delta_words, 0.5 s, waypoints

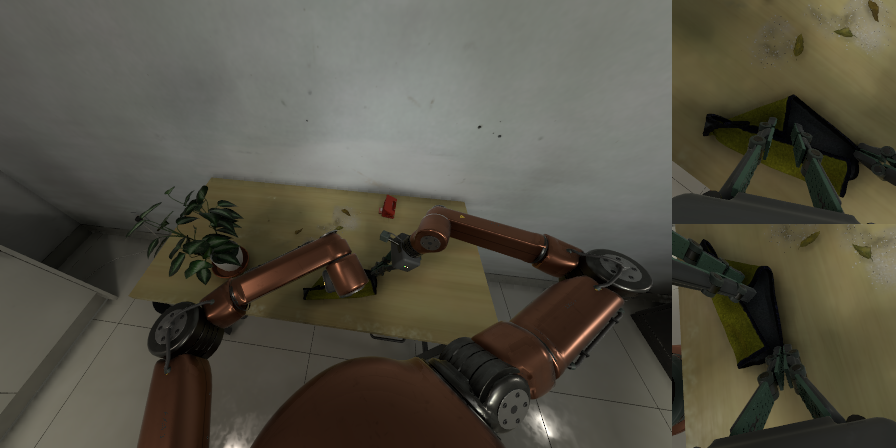R 141 719 341, -41 91 5, 10 -1 100, 2. L -1 716 306, -10 93 36, 96 0 27, 29. Camera 743, 0 80 60, 100 0 0

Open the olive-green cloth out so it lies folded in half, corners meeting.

R right 1 down 3 tipaway 0 close 2 L down 2 away 1 tipaway 0 close 10
